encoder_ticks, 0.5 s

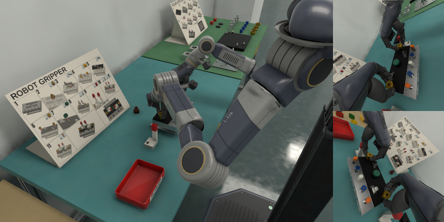R joints 5 13 -16 100 19 -79 -24, 473 -83 101, -1 0 -100, 80 60 -1, 16, tips 13 32 124, 24 63 125, 6 61 124, -10 43 56, -22 42 51. L joints 50 47 -89 97 50 -59 -5, 472 78 101, 0 1 -100, -66 75 1, 17, tips 16 -30 124, 23 -62 125, 5 -62 125, -10 -42 56, -22 -41 51. Torso joints 674. Base. Camera 125 748 701, 35 -71 -62, -90 -44 1
2109,2194,1863,3185,2262,1153,1780,16,13,32,124,24,63,125,6,61,124,-10,43,56,-22,42,51,2617,2581,1032,3150,2614,1380,1990,17,16,-30,124,23,-62,125,5,-62,125,-10,-42,56,-22,-41,51,674,0,0,2048

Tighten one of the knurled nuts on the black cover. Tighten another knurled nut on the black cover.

1827,2203,1924,3169,1762,1058,2576,1,18,50,118,22,54,122,6,54,121,-10,43,56,-21,41,51,2430,2724,1112,2835,3126,1186,1167,2,16,-49,118,22,-54,123,5,-55,122,-10,-43,56,-21,-41,51,674,0,0,2048
